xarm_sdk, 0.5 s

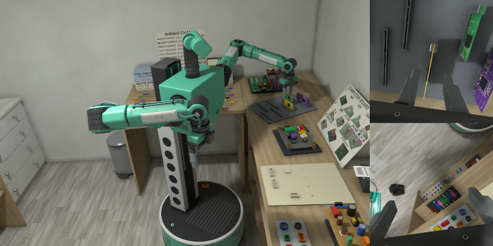R 382 -453 358, 0 0 -100, 0 100 0, 110. L 345 635 105, -1 0 -100, 57 82 -1, 35. Base. Camera 932 -1243 1085, -53 68 -51, 82 56 -11
right.set_servo_cartesian([382.4, -453.4, 358.5, 180.0, -0.1, 179.9])
right.set_gripper_position(850)
left.set_servo_cartesian([345.4, 635.4, 105.3, -179.7, -0.2, 145.2])
left.set_gripper_position(268)
base.move(0.0, 0.0, 0.0)

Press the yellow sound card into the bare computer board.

right.set_servo_cartesian([382.7, -453.2, 358.4, 179.9, -0.1, 179.9])
left.set_servo_cartesian([353.4, 628.8, 67.7, -179.9, 0.2, 144.8])
left.set_gripper_position(152)
base.move(-0.1, 0.0, 0.0)
